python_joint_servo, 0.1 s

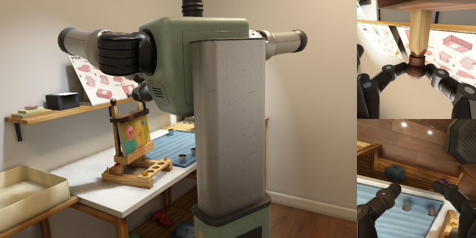R joints 125 83 -133 120 -81 -1 -10, 381 -444 239, 1 0 -100, -70 71 0, 43, tips 0 -31 145, 23 102 129, 0 29 146, -23 102 129. L joints 102 13 -120 118 -46 -83 75, 609 -31 386, 96 -22 -15, 23 97 0, 21, tips 0 20 144, 23 -78 145, 0 -19 146, -23 -78 145. Torso joints 859. Base. Camera -710 503 560, 85 -48 -21, -51 -86 -6
right.servo_j([2.186, 1.449, -2.319, 2.093, -1.414, -0.012, -0.166])
right.gripper.move(0.043)
right.move_thumb(0.000, -0.031, 0.145)
right.move_index(0.023, 0.102, 0.129)
right.move_middle(0.000, 0.029, 0.146)
right.move_ring(-0.023, 0.102, 0.129)
left.servo_j([1.785, 0.230, -2.087, 2.058, -0.803, -1.445, 1.309])
left.gripper.move(0.021)
left.move_thumb(0.000, 0.020, 0.144)
left.move_index(0.023, -0.078, 0.145)
left.move_middle(0.000, -0.019, 0.146)
left.move_ring(-0.023, -0.078, 0.145)
torso.move(0.859)
base.move(0.000, 0.000, 0.000)

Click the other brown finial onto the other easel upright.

right.servo_j([2.187, 1.445, -2.318, 2.090, -1.415, -0.008, -0.166])
right.move_thumb(0.000, -0.032, 0.145)
right.move_ring(-0.023, 0.102, 0.130)
left.servo_j([1.786, 0.230, -2.086, 2.057, -0.802, -1.442, 1.307])
left.gripper.move(0.006)
left.move_thumb(0.000, -0.008, 0.130)
left.move_middle(0.000, 0.024, 0.120)
torso.move(0.858)
